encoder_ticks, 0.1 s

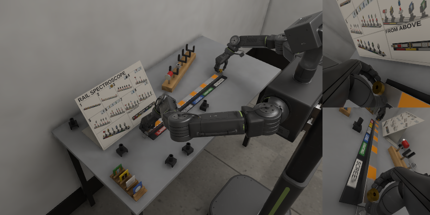R joints 73 52 -95 57 130 -57 -81, 576 -342 48, 0 -1 -100, 37 93 -1, 29, tips 13 19 104, 20 60 105, 6 60 105, -8 34 51, -18 33 48. L joints 81 47 -107 87 47 -76 113, 576 329 46, 0 -1 -100, -53 -85 1, 30, tips 13 -18 104, 20 -60 105, 5 -61 105, -8 -34 55, -18 -33 50. Torso joints 781. Base. Camera -100 952 1113, 48 -52 -71, -73 -68 -1
2883,2634,971,2694,3525,1396,1128,29,13,19,104,20,60,105,6,60,105,-8,34,51,-18,33,48,2968,2579,828,3039,2588,1179,3335,30,13,-18,104,20,-60,105,5,-61,105,-8,-34,55,-18,-33,50,781,0,0,2048

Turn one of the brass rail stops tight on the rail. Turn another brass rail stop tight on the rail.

2876,2580,991,2593,3543,1279,984,30,12,18,104,20,60,105,6,60,105,-8,34,53,-17,33,49,3000,2528,782,2990,2662,1120,3448,30,13,-19,104,20,-60,105,5,-61,105,-8,-34,55,-18,-33,50,783,0,0,2048
